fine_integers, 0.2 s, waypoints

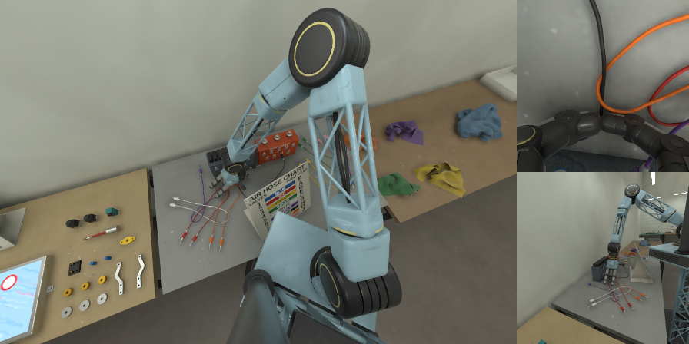R 304 499 5, 5 11 -99, -80 60 2, 0, tips 0 -12 159, 30 121 160, 0 6 161, -30 123 158. Camera -1 229 867, 42 18 -89, 40 -92 0
30428,49950,550,-13542,27319,1111,0,0,-1249,15878,3034,12123,16015,0,625,16142,-3034,12315,15816

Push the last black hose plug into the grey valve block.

30435,49975,926,-13542,27308,1112,0,0,-525,15397,3034,11323,16615,0,-549,15368,-3034,11515,16416
